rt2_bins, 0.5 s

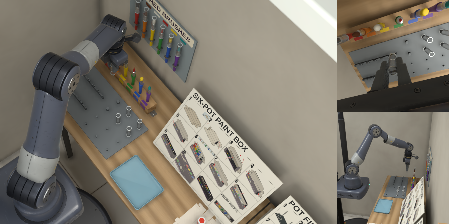R 522 210 190, 0 0 -100, -3 -100 0, 17. Base. Camera 8 -443 1509, 37 27 -89, 74 -66 11

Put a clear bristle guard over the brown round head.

0 178 166 157 128 128 128 222 128 128 128
